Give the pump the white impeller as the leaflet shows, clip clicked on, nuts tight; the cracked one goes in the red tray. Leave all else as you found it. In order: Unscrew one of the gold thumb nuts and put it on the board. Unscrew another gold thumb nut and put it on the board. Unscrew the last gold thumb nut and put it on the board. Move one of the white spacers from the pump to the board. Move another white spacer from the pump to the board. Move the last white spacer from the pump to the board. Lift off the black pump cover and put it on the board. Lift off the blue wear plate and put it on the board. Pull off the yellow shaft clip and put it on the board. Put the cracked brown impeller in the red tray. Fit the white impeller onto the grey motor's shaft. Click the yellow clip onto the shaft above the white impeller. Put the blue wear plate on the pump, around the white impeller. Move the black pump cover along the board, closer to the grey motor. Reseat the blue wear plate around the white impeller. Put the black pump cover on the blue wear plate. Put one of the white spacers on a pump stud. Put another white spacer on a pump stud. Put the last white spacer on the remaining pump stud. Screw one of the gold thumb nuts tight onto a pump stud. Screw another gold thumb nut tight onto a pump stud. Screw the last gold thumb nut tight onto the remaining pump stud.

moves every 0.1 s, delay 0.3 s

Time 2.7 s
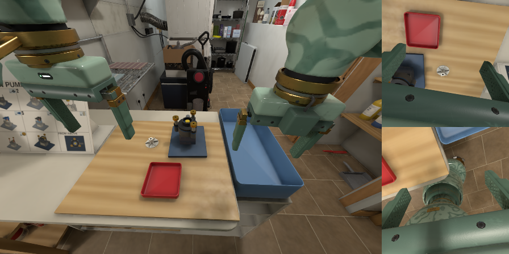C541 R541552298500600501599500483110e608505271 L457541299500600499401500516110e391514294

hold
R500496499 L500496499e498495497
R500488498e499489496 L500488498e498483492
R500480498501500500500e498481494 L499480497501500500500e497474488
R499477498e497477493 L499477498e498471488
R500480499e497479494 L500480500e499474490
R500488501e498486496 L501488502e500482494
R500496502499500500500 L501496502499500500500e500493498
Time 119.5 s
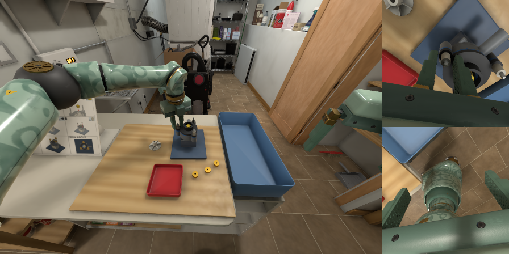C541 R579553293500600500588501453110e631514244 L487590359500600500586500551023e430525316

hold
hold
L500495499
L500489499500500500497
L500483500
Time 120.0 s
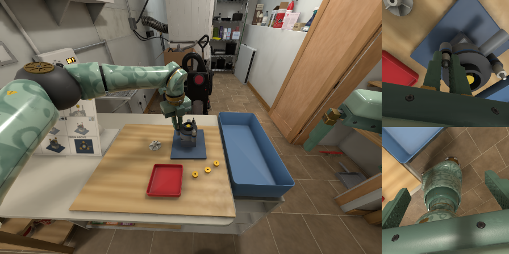C541 R579553293500600500588501453110e631514244 L487590359500600500586500551012e430525316

L500479500
L500480499
L500485499
L500492500
hold
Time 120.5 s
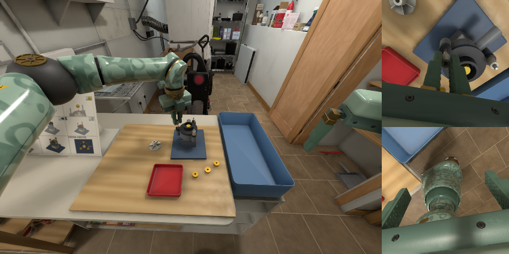C541 R579553293500600500588501453110e631514244 L487581359500600500586500550012e430521315

L500499499
hold
hold
L503500496
L509500490
L519499479
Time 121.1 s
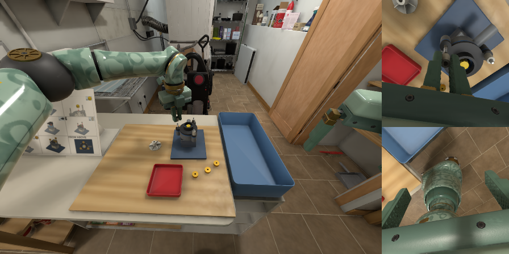C541 R579553293500600500588501453110e631514244 L487579359500600500586500550012e431520315

L528499470
L535500462
L539500457
L542499454499500499500
L542499453
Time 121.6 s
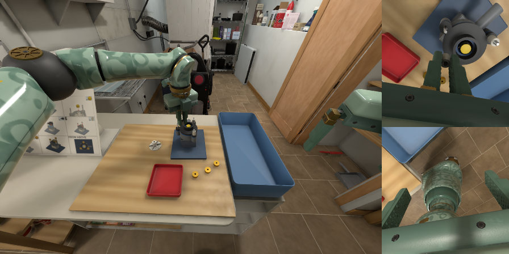C541 R579553293500600500588501453110e631514244 L495579351499600500586500550012e433519315

L542502454
L541506455
L535519461
L527536470
L516549482
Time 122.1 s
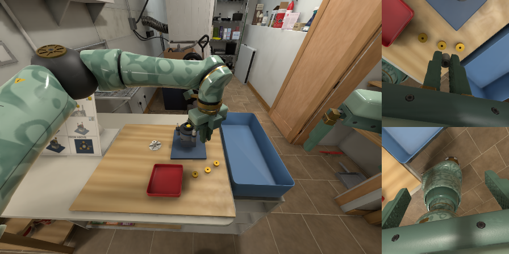C541 R579553293500600500588501453110e631514244 L516580328499600500586501551012e446519316

L506554492
L500550498
L499541500
L499531500
L500523499
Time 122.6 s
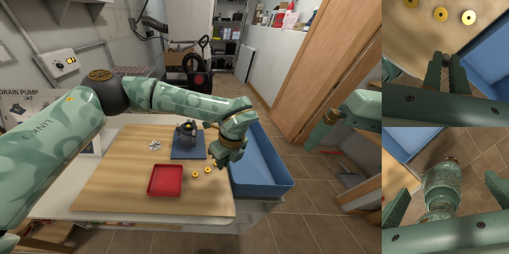C541 R579553293500600500588501453110e631514244 L528602314499600499586501551012e458534316

L500516499
L499511500
L499507500
hold
hold
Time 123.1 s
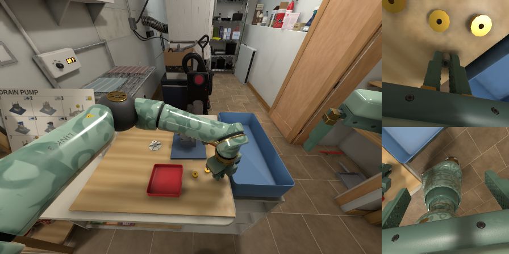C541 R579553293500600501588501453110e631514244 L528615314499600499586501551012e459541316

L500500500
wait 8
L500500500500500500511
hold
hold
L500499499
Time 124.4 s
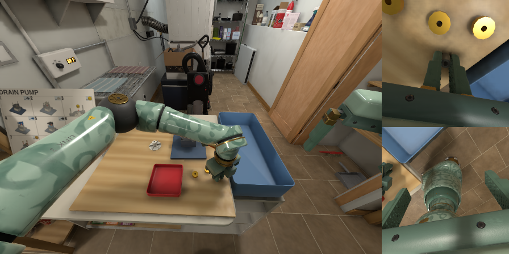C541 R579553293500600501588501453110e631514244 L528617315499600500586501551013e459542316

L500496499
L500488500
L499477500
L499462500
L500450501
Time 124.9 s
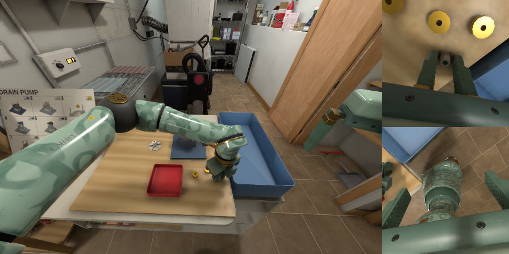C541 R579553293500600500588501453110e631514244 L528615315499600500586501551023e459540316

L498442506
L494442514500500500500
L487451530
L481464544
L476480554
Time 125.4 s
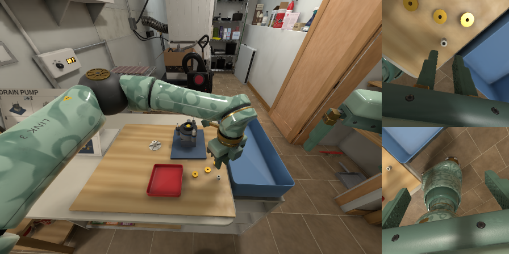C541 R579553293500600500588501453110e631514244 L527592317500600500586500550023e457528316

L474493558
L474499560501500501500
L474500558
L476500553
L479500546
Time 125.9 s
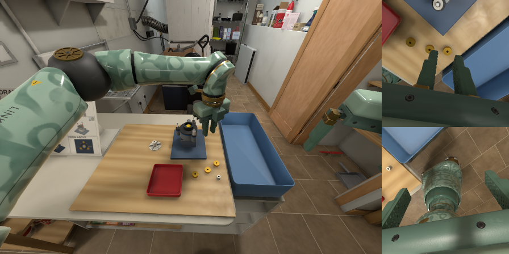C541 R579553293500600501588501453110e631514244 L515579345500600499586500550023e450520315

L485500535
L489500525
L493500516
L496501509
L499500504
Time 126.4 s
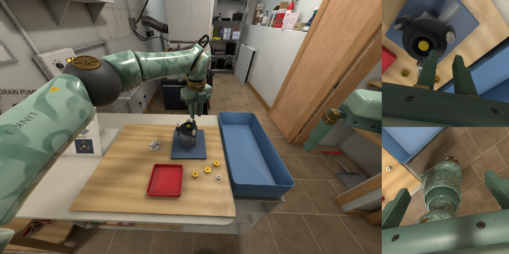C541 R579553293500600501588501453110e631514244 L506579367500600499586500550023e455523315

hold
hold
L500508499
L500516499
L500521500
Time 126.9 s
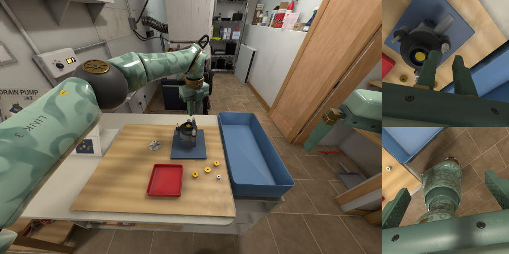C541 R579553293500600500588501453110e631514244 L505579370500600500586500550023e457524315

L500520499
L500515499
L500510499
hold
hold
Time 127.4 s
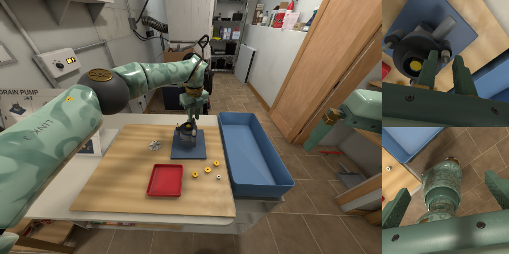C541 R579553293500600500588501453110e631514244 L505588369500600500586500550023e456529316

hold
L500499499500500500486
hold
hold
hold
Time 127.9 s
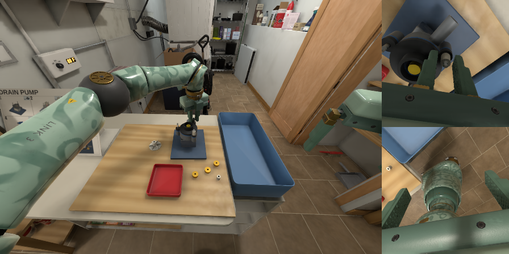C541 R579553293500600500588501453110e631514244 L505590369500600500586500551012e456530316

L500496500
L499490500
L499483500
L500479499
L500480499
L500485499
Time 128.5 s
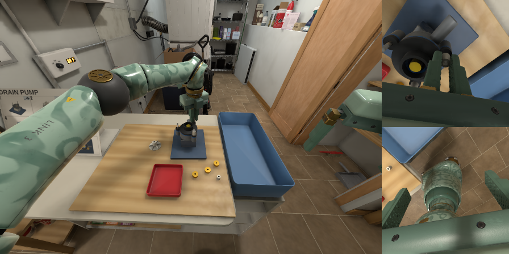C541 R579553293500600500588501453110e631514244 L505586370500600500586500550012e456527316

L500492499
L500496500
hold
hold
hold
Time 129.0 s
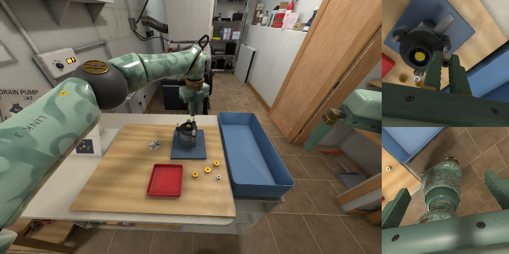C541 R579553293500600500588501453110e631514244 L505579369500600500586500550012e457524315

L501500491
L503500480
L505499467
L508499455
L510499446
L511500440
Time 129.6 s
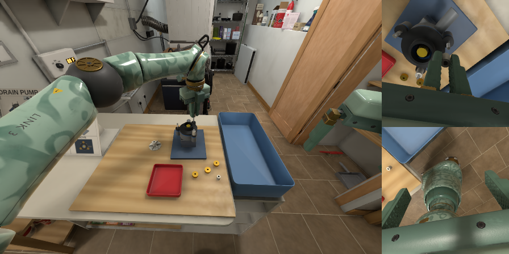C541 R579553293500600500588501453110e631514244 L506579364500600500586500551012e451522316

L511500438
L511500438
L511503438
L511509440498500499500
L509526451
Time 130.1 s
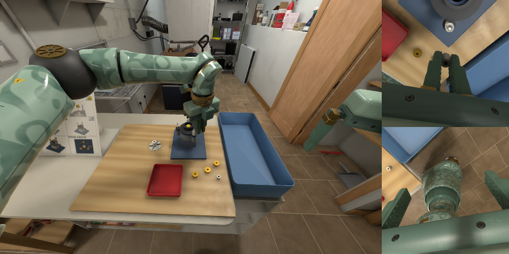C541 R579553293499600500588501453110e631514244 L511579335499600501586500550012e442518315

L506543465
L503553481
L501554493
L499546498
L499536499
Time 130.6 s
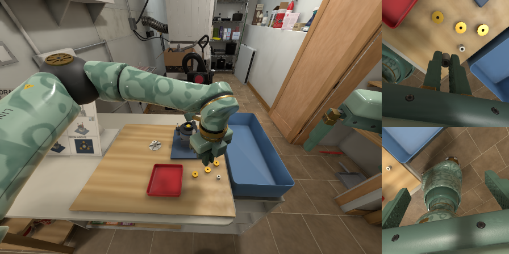C541 R579553293500600500588501453110e631514244 L515590312500600500586500551012e444524317

L499527499
L500521499
L500514500
L500509500
hold
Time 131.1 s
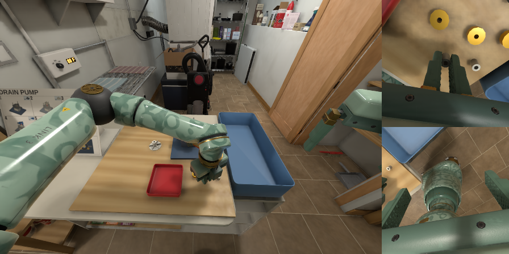C541 R579553293500600501588501453110e631514244 L515614310500600499586501551012e447539318

hold
hold
L500500500
hold
hold
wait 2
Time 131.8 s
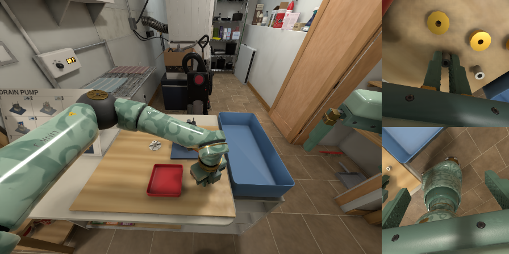C541 R579553293500600500588501453110e631514244 L515617310500600500586500551012e447540318

hold
hold
hold
L500500500500500500511
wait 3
L500497499
L499490499
L499481499
L500467500
